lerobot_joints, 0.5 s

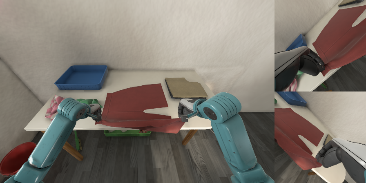R joints 24 24 -16 135 17 -109 29, 428 -213 180, -1 0 -100, 100 1 -1, 0, tips 11 47 121, 20 51 123, 3 57 125. L joints 21 23 -19 119 15 -95 27, 462 218 102, -8 0 -100, -100 -1 8, 0, tips 16 -45 122, 21 -59 126, 4 -55 123. Torso joints 338. Base. Head 0 42. Camera 141 0 601, 74 0 -67, 0 -100 0
{"right_j1.pos": 23.6, "right_j2.pos": 23.6, "right_j3.pos": -15.7, "right_j4.pos": 135.2, "right_j5.pos": 17.3, "right_j6.pos": -108.6, "right_j7.pos": 28.6, "right_grip.pos": 0, "right_thumb_x.pos": 11.1, "right_thumb_y.pos": 47.2, "right_thumb_z.pos": 120.8, "right_index_x.pos": 20.5, "right_index_y.pos": 51.1, "right_index_z.pos": 123.4, "right_middle_x.pos": 3.1, "right_middle_y.pos": 57.2, "right_middle_z.pos": 125.2, "left_j1.pos": 21.1, "left_j2.pos": 23.2, "left_j3.pos": -18.7, "left_j4.pos": 119.2, "left_j5.pos": 15.0, "left_j6.pos": -94.7, "left_j7.pos": 27.1, "left_grip.pos": 0, "left_thumb_x.pos": 16.3, "left_thumb_y.pos": -44.7, "left_thumb_z.pos": 122.2, "left_index_x.pos": 20.9, "left_index_y.pos": -59.1, "left_index_z.pos": 125.7, "left_middle_x.pos": 3.9, "left_middle_y.pos": -54.6, "left_middle_z.pos": 123.5, "t1.pos": 338.4, "forward.pos": 0.0, "left.pos": 0.0, "turn_left.pos": 0.0, "pan.pos": 0.0, "tilt.pos": 42.1}

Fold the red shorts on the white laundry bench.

{"right_j1.pos": 40.9, "right_j2.pos": 21.0, "right_j3.pos": -16.3, "right_j4.pos": 124.6, "right_j5.pos": 21.8, "right_j6.pos": -114.5, "right_j7.pos": 27.1, "right_grip.pos": 0, "right_thumb_x.pos": 19.4, "right_thumb_y.pos": 74.0, "right_thumb_z.pos": 104.6, "right_index_x.pos": 19.4, "right_index_y.pos": 32.5, "right_index_z.pos": 113.0, "right_middle_x.pos": 4.9, "right_middle_y.pos": 43.8, "right_middle_z.pos": 118.5, "left_j1.pos": 30.1, "left_j2.pos": 21.2, "left_j3.pos": -18.5, "left_j4.pos": 113.1, "left_j5.pos": 19.0, "left_j6.pos": -101.8, "left_j7.pos": 25.3, "left_grip.pos": 0, "left_thumb_x.pos": 20.2, "left_thumb_y.pos": -75.4, "left_thumb_z.pos": 104.1, "left_index_x.pos": 19.5, "left_index_y.pos": -32.2, "left_index_z.pos": 112.5, "left_middle_x.pos": 4.7, "left_middle_y.pos": -45.2, "left_middle_z.pos": 118.5, "t1.pos": 337.2, "forward.pos": 0.1, "left.pos": -0.2, "turn_left.pos": 0.0, "pan.pos": 0.0, "tilt.pos": 42.1}
